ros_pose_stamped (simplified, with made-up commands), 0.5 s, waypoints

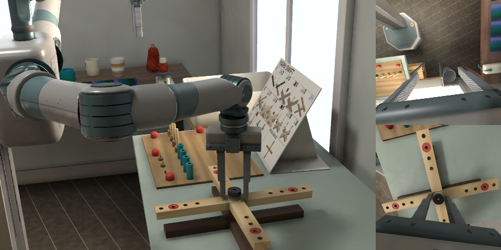R 557 -444 94, 0 0 -100, 94 -34 0, 46. L 424 541 345, 0 0 -100, 0 100 0, 128. Base. Camera 267 -1494 673, 16 93 -34, 98 -18 -4
right_pose: {position: {x: 0.5567, y: -0.4445, z: 0.0945}, orientation: {x: 0.818, y: 0.575, z: -0.001, w: 0.001}}
right_gripper: {position: 0.0455}
left_pose: {position: {x: 0.4241, y: 0.5409, z: 0.3454}, orientation: {x: 0.001, y: -1.000, z: 0.001, w: 0.001}}
left_gripper: {position: 0.1280}
base: {forward: 0.0000, left: 0.0000, turn_left: 0.000}

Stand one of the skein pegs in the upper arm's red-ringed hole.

right_pose: {position: {x: 0.5478, y: -0.3746, z: 0.1283}, orientation: {x: 0.805, y: 0.593, z: -0.001, w: 0.000}}
left_pose: {position: {x: 0.4244, y: 0.5407, z: 0.3451}, orientation: {x: 0.001, y: -1.000, z: 0.000, w: 0.000}}
base: {forward: -0.0001, left: -0.0002, turn_left: 0.000}
